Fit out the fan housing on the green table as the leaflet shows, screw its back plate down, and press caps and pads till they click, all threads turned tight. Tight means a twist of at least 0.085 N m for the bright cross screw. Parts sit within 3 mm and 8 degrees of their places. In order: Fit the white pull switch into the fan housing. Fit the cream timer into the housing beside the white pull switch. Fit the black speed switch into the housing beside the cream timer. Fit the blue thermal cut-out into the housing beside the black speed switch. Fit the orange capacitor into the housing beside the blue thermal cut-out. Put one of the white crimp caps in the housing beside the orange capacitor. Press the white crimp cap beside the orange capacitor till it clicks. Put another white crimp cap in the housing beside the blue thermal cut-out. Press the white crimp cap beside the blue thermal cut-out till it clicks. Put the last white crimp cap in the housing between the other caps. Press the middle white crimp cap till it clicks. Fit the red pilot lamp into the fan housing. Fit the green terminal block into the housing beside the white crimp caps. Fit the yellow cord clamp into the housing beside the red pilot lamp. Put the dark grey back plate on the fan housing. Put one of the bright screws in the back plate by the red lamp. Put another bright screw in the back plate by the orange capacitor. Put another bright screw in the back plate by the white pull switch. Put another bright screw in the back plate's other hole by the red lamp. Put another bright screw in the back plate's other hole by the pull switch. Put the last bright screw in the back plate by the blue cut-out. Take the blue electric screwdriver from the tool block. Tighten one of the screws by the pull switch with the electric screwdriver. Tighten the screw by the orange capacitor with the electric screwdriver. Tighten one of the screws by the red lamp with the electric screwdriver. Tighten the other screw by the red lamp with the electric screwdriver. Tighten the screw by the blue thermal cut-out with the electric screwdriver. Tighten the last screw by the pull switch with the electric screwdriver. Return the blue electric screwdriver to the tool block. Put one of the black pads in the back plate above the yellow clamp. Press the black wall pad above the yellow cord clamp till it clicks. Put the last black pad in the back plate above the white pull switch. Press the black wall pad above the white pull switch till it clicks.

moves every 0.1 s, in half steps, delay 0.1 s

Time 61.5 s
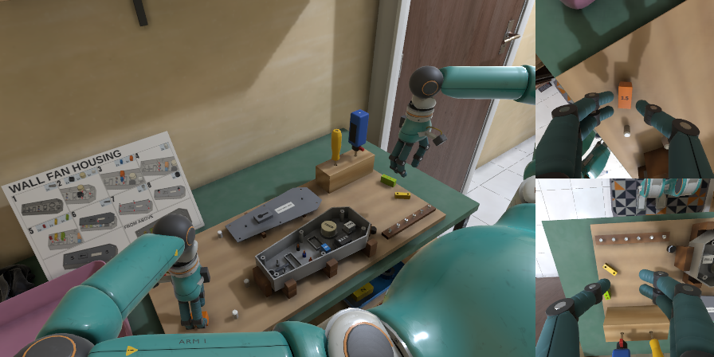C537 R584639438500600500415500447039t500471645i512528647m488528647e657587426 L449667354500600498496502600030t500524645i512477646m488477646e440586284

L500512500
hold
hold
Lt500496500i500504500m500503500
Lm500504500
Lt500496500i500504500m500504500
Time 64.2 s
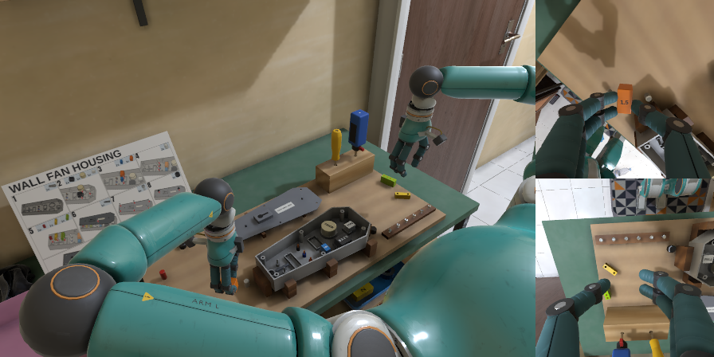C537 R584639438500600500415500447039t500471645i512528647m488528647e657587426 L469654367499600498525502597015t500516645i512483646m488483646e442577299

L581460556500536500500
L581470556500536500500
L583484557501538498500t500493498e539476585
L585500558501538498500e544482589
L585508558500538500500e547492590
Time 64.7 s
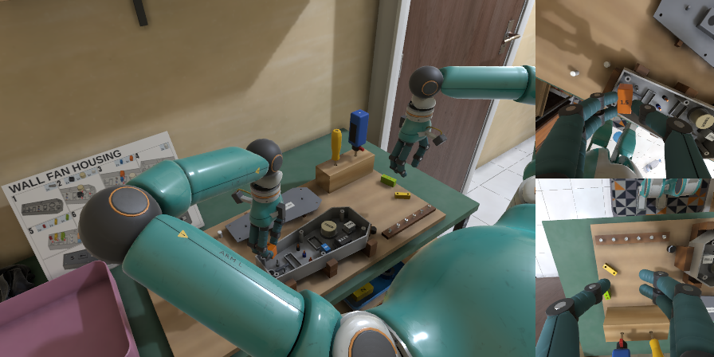C537 R584639438500600500415500447039t500471645i512528647m488528647e657587426 L492646383498600498557503582016t500516645i512483646m488484646e451569322

L584514555500536500500e551500587
L586516556500536500500
L582516554500536500500i500505498m500505498
L563524543501528498500t500494498
L544532531501520498500
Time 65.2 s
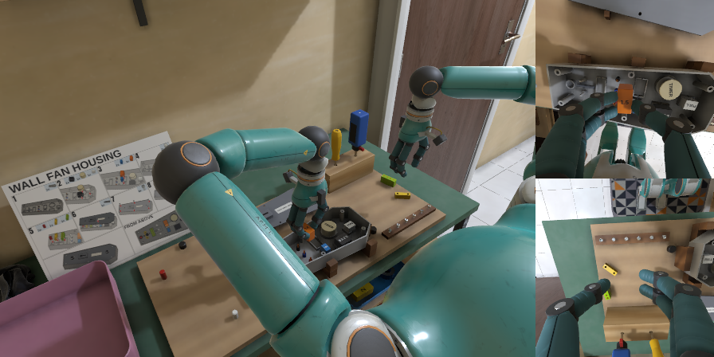C537 R584639438500600500415500447039t500471645i512528647m488528647e657587426 L514651398496600497581505558016t500516645i512484646m488484646e465569347

L522540515m500504499
L505538504
L500524500m500505499e500506504
Le503494499
L500500500502500501500
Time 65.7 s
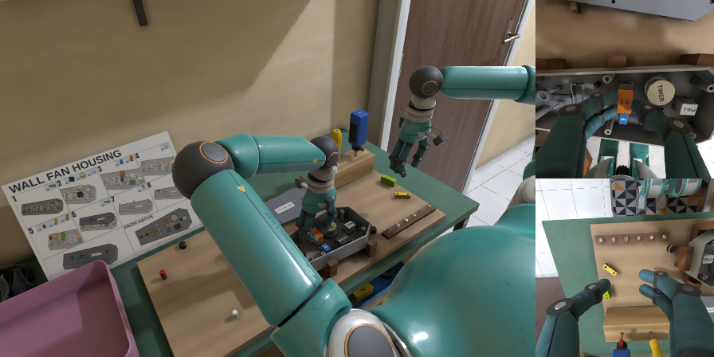C537 R584639438500600500415500447039t500471645i512528647m488528647e657587426 L519659401497600498584504553016t500517645i512484646m488483646e469574354

hold
hold
L499502497504500500500
L499504497507500498500t500495498i500504499m500504499
L499506497505500498500
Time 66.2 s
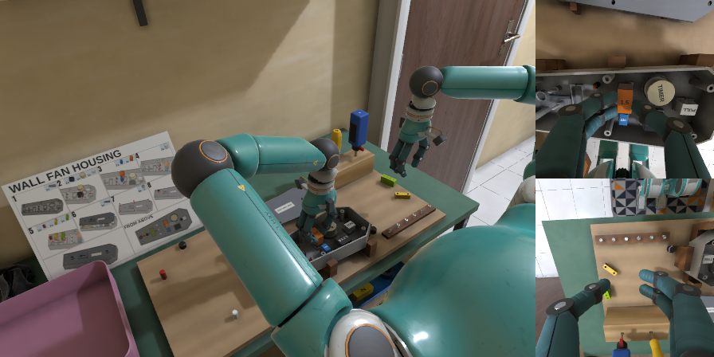C537 R584639439500600500415500447039t500471645i512528647m488528647e657587426 L519659400497600501585503553016t500517645i512484646m488483646e469573354

L498508499
L500508500
L500510500
L500510500
L500510500
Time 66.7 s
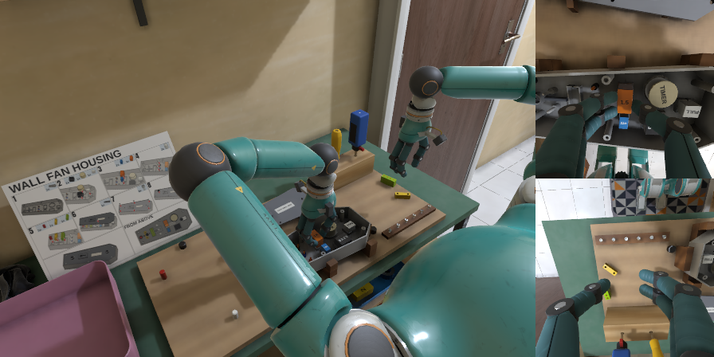C537 R584639438500600500415500447039t500471645i512528647m488528647e657587426 L518661400497600502584501553016t500517645i512483646m488483647e468574353

L500506500
hold
hold
Lt500497499i500502499m500502499
Lt500499500i500501500m500501500
Lt500502500i500498500m500498500
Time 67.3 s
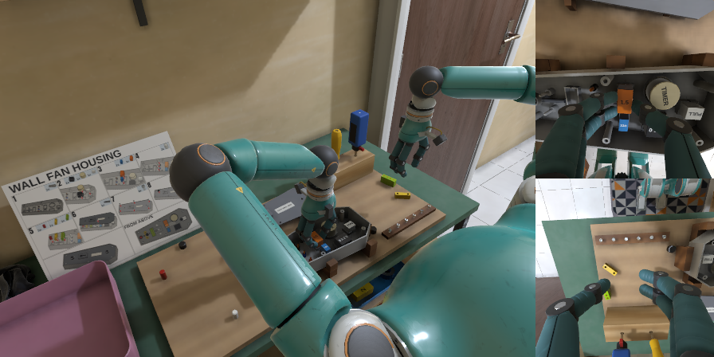C537 R584639438500600500415500447039t500471645i512528647m488528647e657587426 L518662400497600502585501553016t500517645i512483646m488483647e468575354

Lt500503500i500497500m500497500
Lt500504500i500496500m500496500
hold
Li500499500
hold
